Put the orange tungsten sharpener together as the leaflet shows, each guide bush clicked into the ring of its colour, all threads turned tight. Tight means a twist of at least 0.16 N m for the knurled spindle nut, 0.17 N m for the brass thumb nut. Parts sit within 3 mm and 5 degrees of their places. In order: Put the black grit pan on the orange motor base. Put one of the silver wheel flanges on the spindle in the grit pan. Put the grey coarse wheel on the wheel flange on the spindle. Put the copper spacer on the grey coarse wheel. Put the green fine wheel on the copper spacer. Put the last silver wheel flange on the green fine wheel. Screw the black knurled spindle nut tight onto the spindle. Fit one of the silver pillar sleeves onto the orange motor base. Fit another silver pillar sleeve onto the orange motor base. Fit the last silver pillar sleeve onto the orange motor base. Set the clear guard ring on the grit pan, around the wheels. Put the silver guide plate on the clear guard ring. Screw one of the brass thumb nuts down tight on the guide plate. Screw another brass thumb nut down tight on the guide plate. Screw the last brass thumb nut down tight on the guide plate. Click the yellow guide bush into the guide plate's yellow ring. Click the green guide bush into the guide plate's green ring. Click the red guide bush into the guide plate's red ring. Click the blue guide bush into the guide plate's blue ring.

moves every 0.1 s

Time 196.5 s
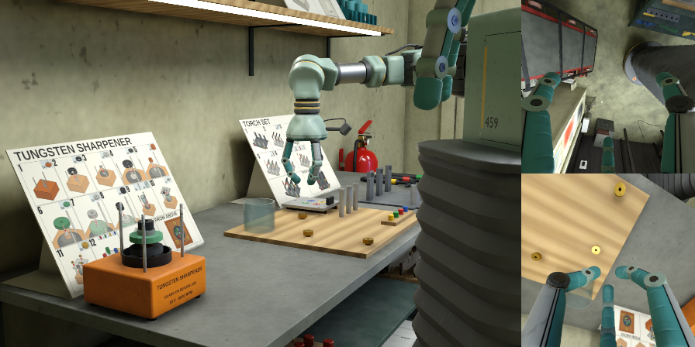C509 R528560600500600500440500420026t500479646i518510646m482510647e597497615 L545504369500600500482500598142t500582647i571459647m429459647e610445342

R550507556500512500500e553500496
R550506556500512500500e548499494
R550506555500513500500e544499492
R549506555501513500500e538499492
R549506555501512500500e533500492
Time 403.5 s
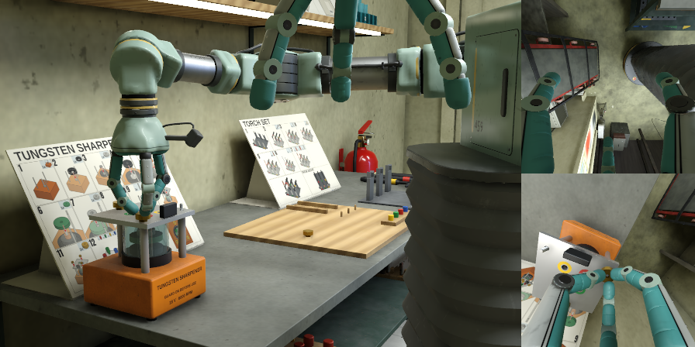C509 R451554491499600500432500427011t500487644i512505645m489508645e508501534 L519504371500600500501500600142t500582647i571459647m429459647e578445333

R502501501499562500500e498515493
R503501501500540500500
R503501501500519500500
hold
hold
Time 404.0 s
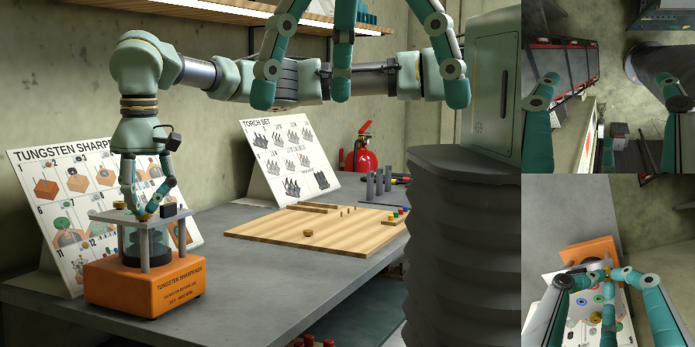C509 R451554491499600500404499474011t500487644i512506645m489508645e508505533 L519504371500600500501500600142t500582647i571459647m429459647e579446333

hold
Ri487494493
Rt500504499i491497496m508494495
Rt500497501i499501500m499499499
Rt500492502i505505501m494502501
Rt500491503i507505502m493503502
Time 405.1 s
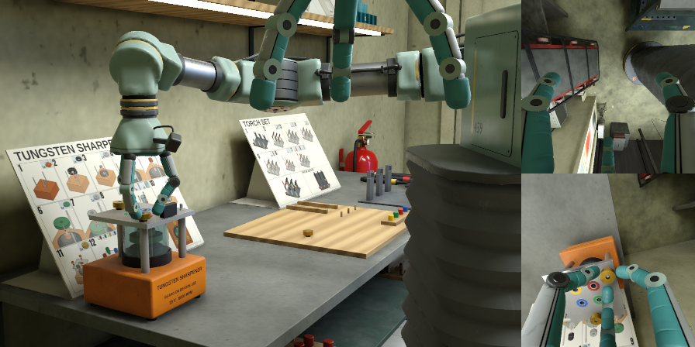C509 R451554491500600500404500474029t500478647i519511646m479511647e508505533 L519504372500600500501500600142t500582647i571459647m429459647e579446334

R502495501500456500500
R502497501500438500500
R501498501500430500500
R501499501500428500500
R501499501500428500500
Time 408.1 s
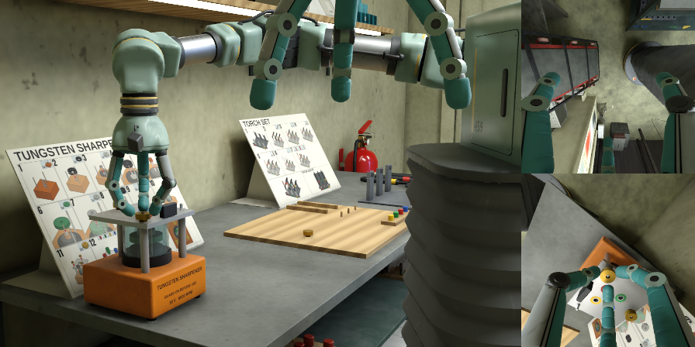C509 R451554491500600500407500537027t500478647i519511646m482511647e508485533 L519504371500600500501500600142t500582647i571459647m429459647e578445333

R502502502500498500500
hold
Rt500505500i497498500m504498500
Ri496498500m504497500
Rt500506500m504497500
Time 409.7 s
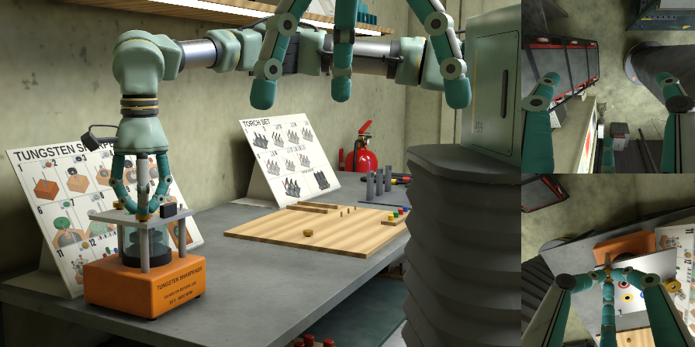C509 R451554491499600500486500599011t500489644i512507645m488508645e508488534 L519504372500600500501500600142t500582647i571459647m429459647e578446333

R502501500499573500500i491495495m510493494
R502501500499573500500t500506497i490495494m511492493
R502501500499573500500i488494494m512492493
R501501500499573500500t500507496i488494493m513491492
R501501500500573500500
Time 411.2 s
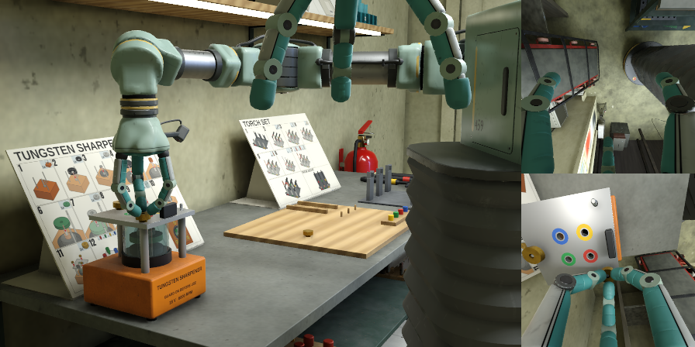C509 R451554491500600500525500403011t500488644i513505645m489508645e508497534 L519504371500600500501500600142t500582647i571459647m429459647e578445333

R501501501499573500500
R502501501500573500500
R502501501500573500500
R503501500500573500500
R503501500499573500500
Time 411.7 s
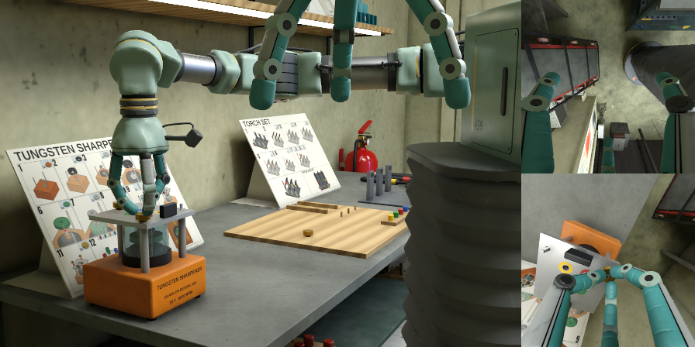C509 R451554491500600500431500427012t500488644i515502645m492511645e508501534 L519504372500600500501500600142t500582647i571459647m429459647e578445333

R502501500499570500500
R502501500499551500500
R502501500500529500500
hold
R501501500
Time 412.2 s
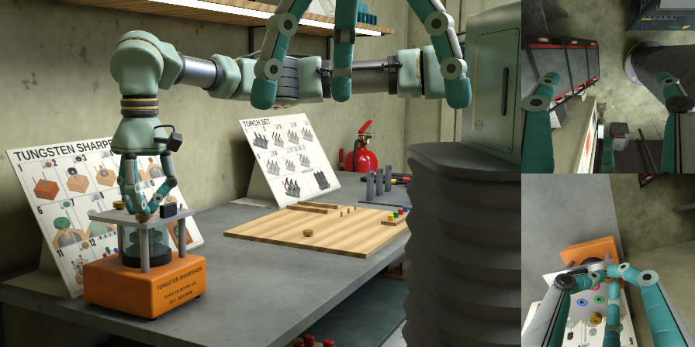C509 R451554491500600500404500473012t500489644i515498644m494515644e508504534 L519504372500600500501500600142t500582647i571459647m429459647e578445333

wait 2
Rt500506497i489499495m508490494
Rt500500499i495502499m501494498
Rt500493502i503506502m493498501
R501501500499501500500t500490503i505508503m490500503
Rt500490503i506510503m489501503
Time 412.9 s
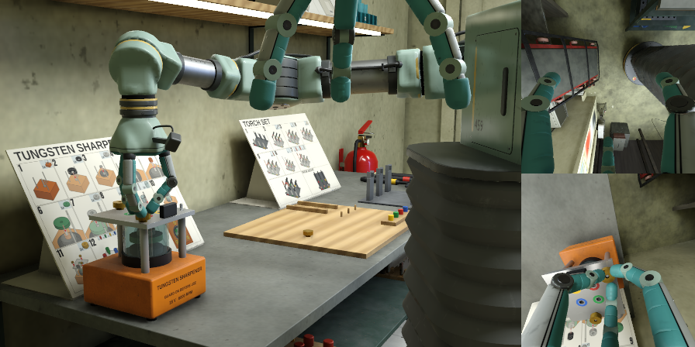C509 R451554491500600500404500474018t500485644i518504646m488513646e508504533 L519504371500600500501500600142t500582647i571459647m429459647e578445333

Rt500489504i502509502m491498502
Rt500492503m495497501
Rt500498501m498497500
R502497501t500502500i499501500
R502494501t500503499
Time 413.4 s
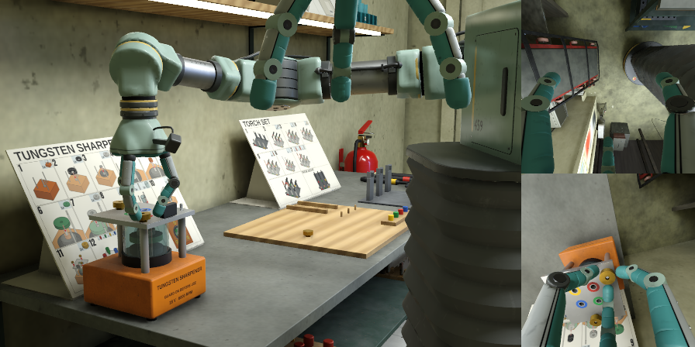C509 R451555491500600500403500474028t500477648i519511647m481511647e508504534 L519504372500600500501500600142t500582647i571459647m429459647e578445333

R502493501500488500500t500500499i502501500m498501500
R502494501500468500500
R502497501500448500500
R501498501500436501500
R501498501500432501500e499493498
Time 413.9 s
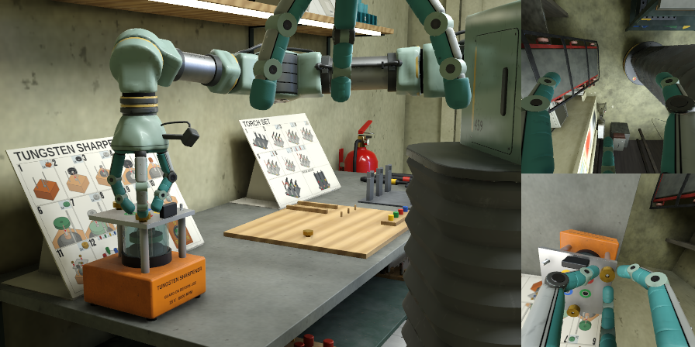C509 R451553491500600500431500428031t500476647i520512647m479512647e508501534 L519504371500600500501500600142t500582647i571459647m429459647e578445333

R501499501500431501500
R501498501500431500500
R502499501500430500500
R502498502500430500500
R502499501500430500500
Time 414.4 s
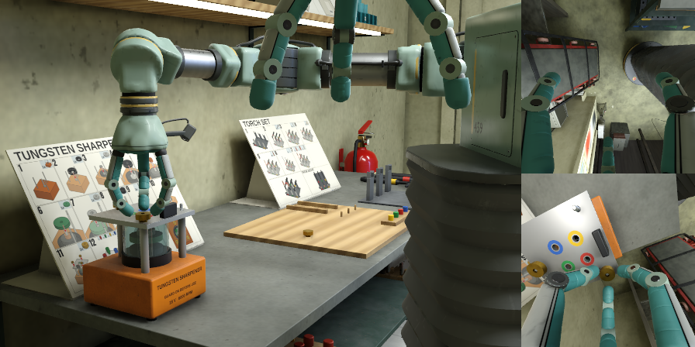C509 R451553491500600500521500402031t500476647i521512647m479512647e508497535 L519504371500600500501500600142t500582647i571459647m429459647e579446333

R502502502500443500500
R501506501500463500500
R502509501
hold
hold
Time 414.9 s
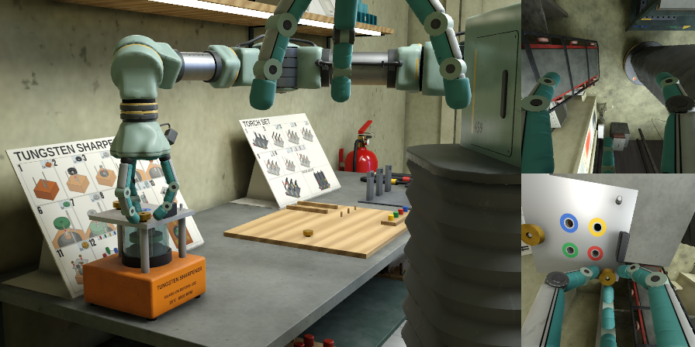C509 R451556491500600500560500420031t500476647i521512647m479512647e508497534 L519504372500600500501500600142t500582647i571459647m429459647e579446333

hold
Rt500505500i495497500m505497500
hold
Rt500505500i495497500m505497500
Rt500501500i495497500m505497500
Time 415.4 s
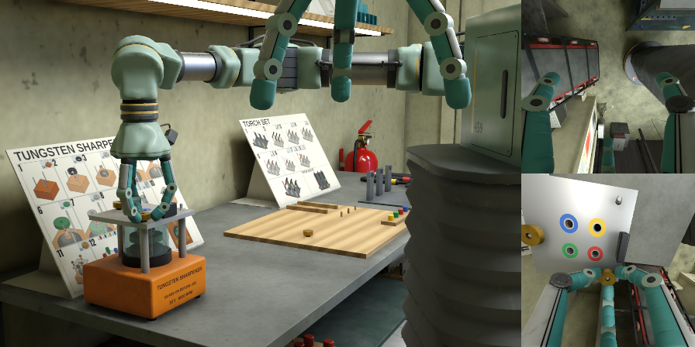C509 R451556491500600500559500419022t500480647i516510647m484509647e508497535 L519504372500600500501500600142t500582647i571459647m429459647e579446333

Rt500506497i492495496m507496496
Rt500511495i487492492m512493493
R501499501t500513494i485491490m514492491
hold
R501498501500507501500
R500498501500520501500i487491492
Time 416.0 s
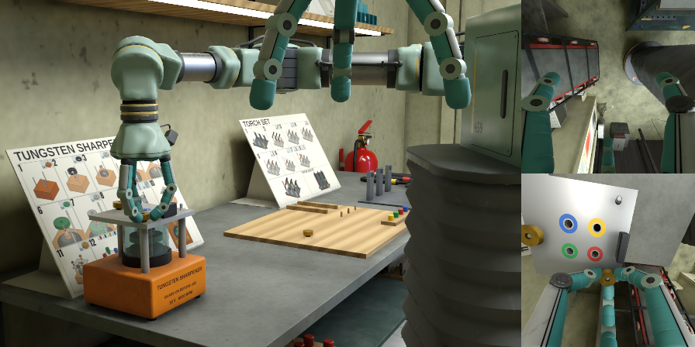C509 R451556491500600500558500419018t500482646i514509646m486508646e508497535 L519504372500600500501500600142t500582647i571459647m429459647e579446333

R500498501500532501500m512492493
R500498501500539500500
R500498501500541500500
R500498501500542500500t500513494i481493490m511487492
R500498502500542500500t500514493i478494488m511484491
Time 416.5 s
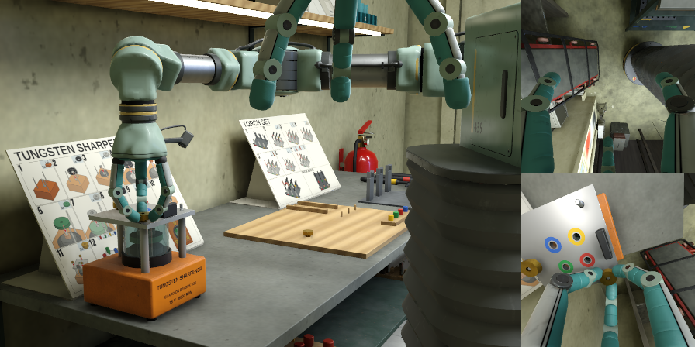C509 R451556491500600500513500401019t500482646i518505646m491512645e508499534 L519504371500600500501500600142t500582647i571459647m429459647e579446333

R500498502499542500500t500516492i475494487m511481490
R500498502499535500500i474496487m510480490
R501498502499523500500i473497487m509480490
R501498501i472499486m511485490
hold
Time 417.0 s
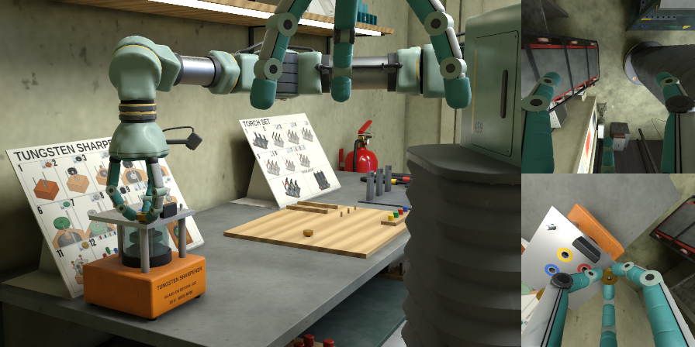C509 R451556492500600500470500405018t500483646i519503646m488508645e508500534 L519504372500600500501500600142t500582647i571459647m429459647e579446333

Rt501515492i471500486m513484489
hold
Rt501511494i478497489m511487492
Rt500504499i493500498m504495498
Rt500499500i501500500m499500500
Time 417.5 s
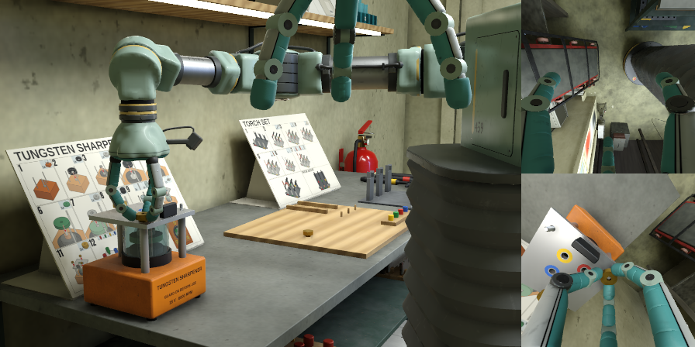C509 R451556492500600500470500405019t500482646i520502646m488509646e508500534 L519504372500600500501500600142t500582647i571459647m429459647e578446333

Rt500498500i502502500m498501500
Rt500497500i501502500m497501500
hold
Rt500499499i500502499m498501500
Rt500500499i499502499
R502498501t500501500
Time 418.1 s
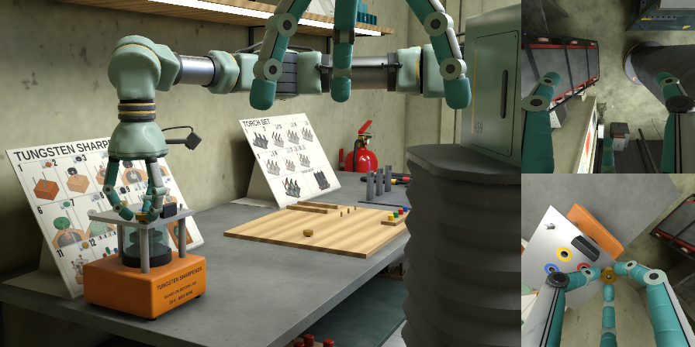C509 R450556491500600500470500405026t500479646i522505646m484510646e507500534 L519504371500600500501500600142t500582647i571459647m429459647e579446333

R504494500
R505489500500497500500t500499500i500501500m499501500
R505489500500483500500t500499500
R504492501500466500500m498501500
R503496501500452500500i500503501m498501501e499497497
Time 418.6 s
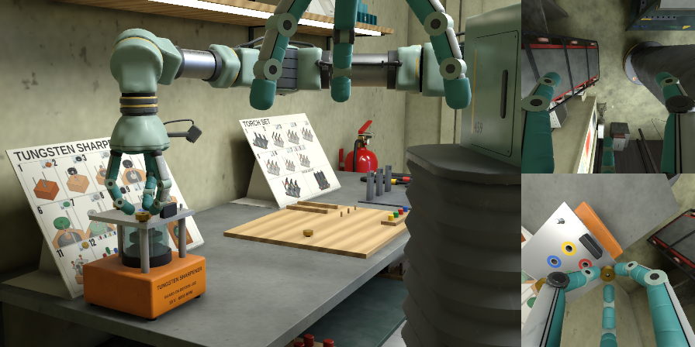C509 R451553491500600500491500400027t500478646i522506646m483511646e508498534 L519504371500600500501500600142t500582647i571459647m429459647e579446333

R502498501500446500500t500499501i499504501m497500501e500496496
R501499501500444501500i499504501
R501500501500447501500t500499500i499503500
R502504501500461500500t500499500
R502508501
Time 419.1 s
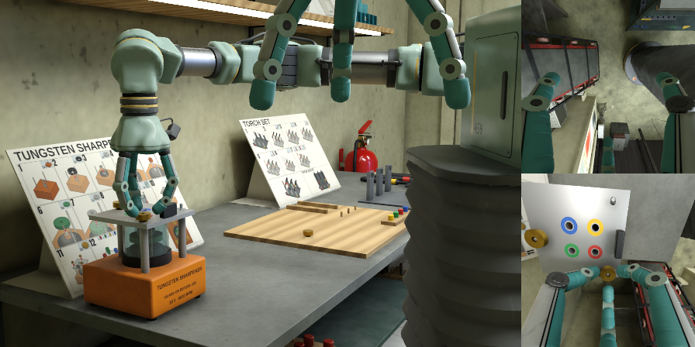C509 R451554491500600500557500418030t500477647i521511646m481511646e508496535 L519504372500600500501500600142t500582647i571459647m429459647e579446334

R502509501
Rm499501500
hold
Rt500504500i496499500m503498500
Rt500505500i496498500
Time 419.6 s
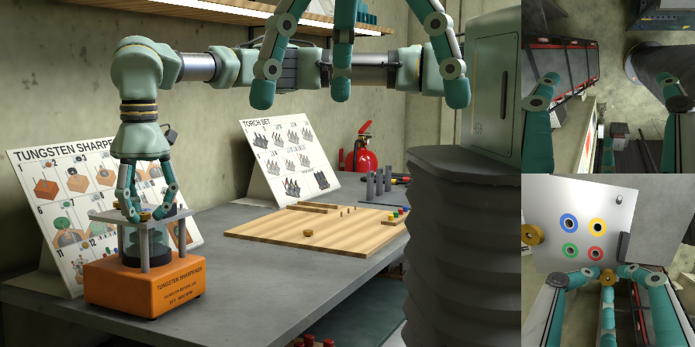C509 R451556491500600500559500419027t500479647i519511646m481511646e508497534 L519504372500600500501500600142t500582647i571459647m429459647e579446334

Rt500505500i496498500m504498500
Rt500501500i496498500m504498500
Ri496498500m504498500
Rt500504499i497498499m503498499
Rt500510496i490494495m509495495
Rt500515493i485491491m514492491
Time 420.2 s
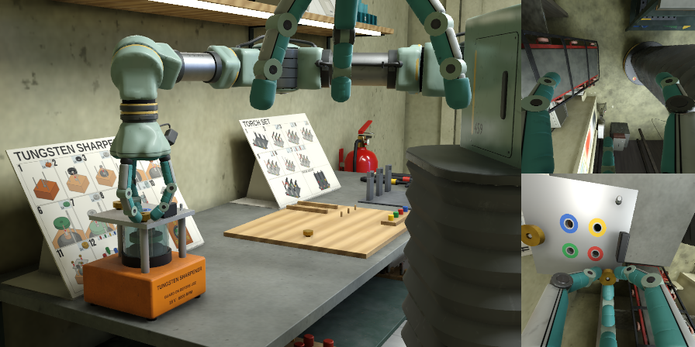C509 R451556491500600500559500419020t500481647i516509647m486508646e508497534 L519504372500600500501500600142t500582647i571459647m429459647e579446334

R501499501500502501500
R501498501500513501500t500513494
R501498500500526501500
R500498500500536500500t500514494i483492491m514491492
R500498500500540500500t500512495i485494492m511491493
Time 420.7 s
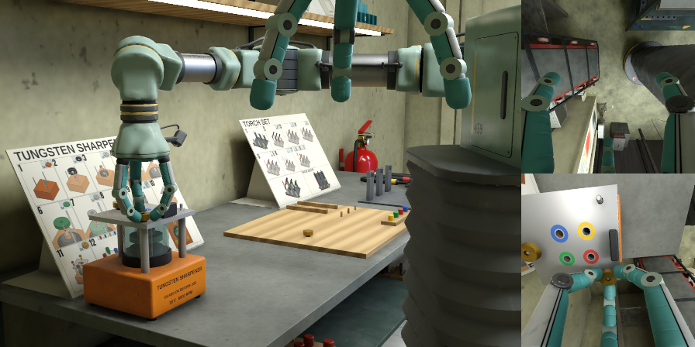C509 R451556491500600500535500406018t500483646i517507646m488510645e508498534 L519504372500600500501500600142t500582647i571459647m429459647e579446334

R499498501499541500500t500513494i482494491m511489493
R499498502499542500500t500514493i480494489m511486492
R500498502499543500500t500516492i477493488m511484491
R500498502500541500500t500517491i476493486m510482490
R500498502500530500500i475495486m508480490
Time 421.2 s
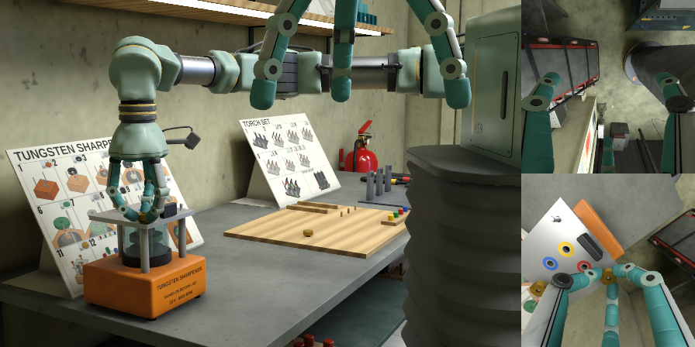C509 R451556491500600500479500402018t500482646i518505646m492513644e508500534 L519504371500600500501500600142t500582647i571459647m429459647e579446334

Ri474496486m507479490
Ri474497487m506478491
hold
Rt501517491i472499487m505477491
Rm511488491
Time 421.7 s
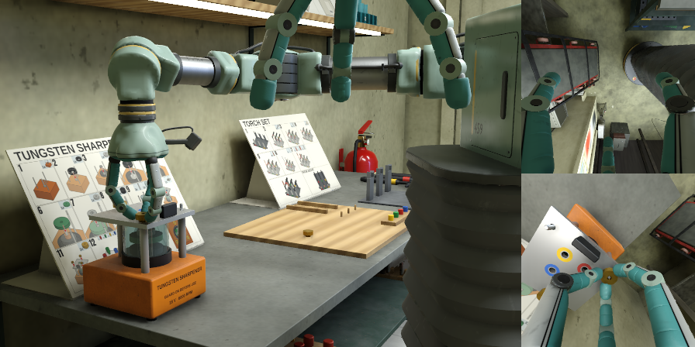C509 R450556492500600500470500405018t500483646i519506646m486501644e507500534 L519504372500600500501500600142t500582647i571459647m429459647e579446334

Rt500508496i487496494m507495496
Rt500499501i500498500m499505502
Rt500496501i501499500m497507503
Rt500496500i501500499m496507502
Rt500497499i501501499m497506501
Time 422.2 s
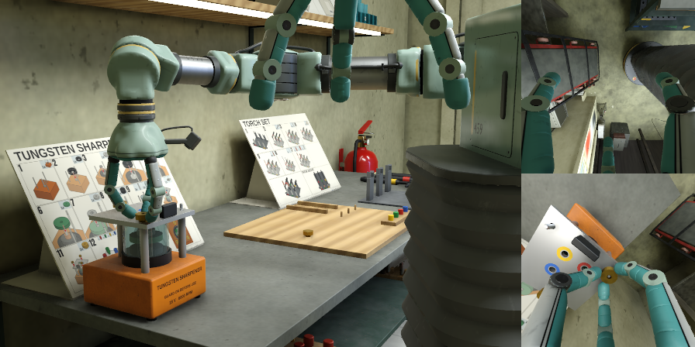C509 R450556491500600500470500405023t500480646i522506647m484502644e507500533 L519504371500600500501500600142t500582647i571459647m429459647e579446334

Rm499506501
Rt500499500
Ri499500500
R503496501
R505491500i499501500m498502500
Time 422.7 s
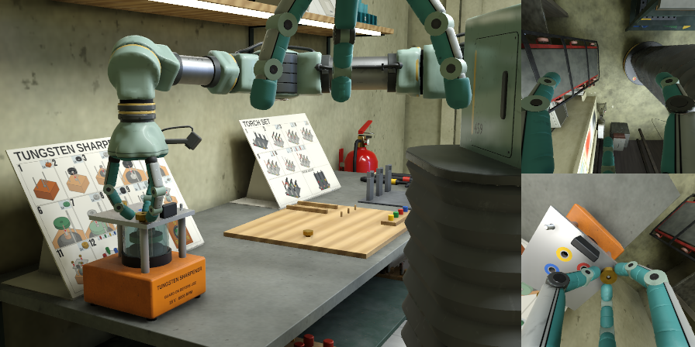C509 R450556491500600500470500405025t500478646i522506646m484507645e507500534 L519504372500600500501500600142t500582647i571459647m429459647e579446334

R505488500500491500500t500499500i499504500m497504501
R505490500500474500500m497504501
R503494501500458500500t500498500i499503500m497503501
R502498501500448501500i500502501m498502501
R501499501500445501500
